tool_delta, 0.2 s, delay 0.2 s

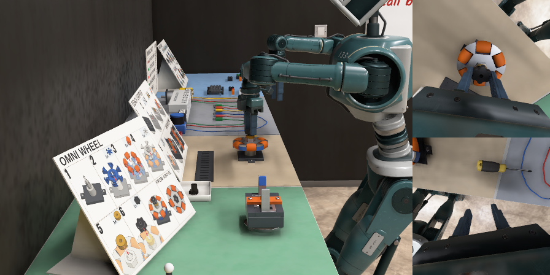R 267 434 2315, 0 100 -1, -35 1 94, 44. L 147 505 2058, 0 100 0, 38 0 -93, 37. Base. Camera 1454, 0 25 97, 100 2 0

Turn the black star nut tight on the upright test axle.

R500500500 L499500500501500611490 B500500500
